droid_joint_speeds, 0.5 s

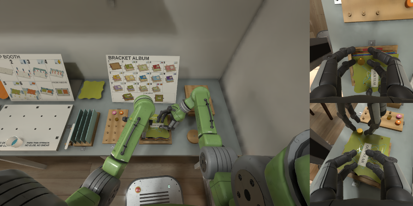R joints 7 -25 79 31 87 -127 25, 421 -75 77, -17 68 -71, 97 25 1, 20, tips 19 -18 147, 18 18 147, -18 19 146, -18 -18 147. L joints -31 -19 49 80 52 -148 -101, 393 45 71, 2 14 -99, 99 -16 0, 28, tips 18 22 146, 18 -22 146, -18 -22 146, -18 23 147. Torso joints 752. Base. Head -5 57. Camera 100 -6 786, 54 -5 -84, -9 -100 0

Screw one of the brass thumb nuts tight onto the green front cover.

[0.00, 0.00, 0.01, 0.00, 0.00, 0.00, 0.00, 0.84, 0.000, 0.000, 0.000, 0.000, 0.000, 0.000, 0.000, -0.003, 0.002, 0.000, 0.000, 0.000, 0.08, -0.24, 0.64, -0.62, 0.14, 0.14, 2.12, 0.78, 0.000, 0.000, 0.000, 0.000, 0.000, 0.000, 0.000, 0.000, 0.000, 0.000, 0.000, 0.000, -0.002, 0.000, 0.000, 0.000, 0.00, 0.00]
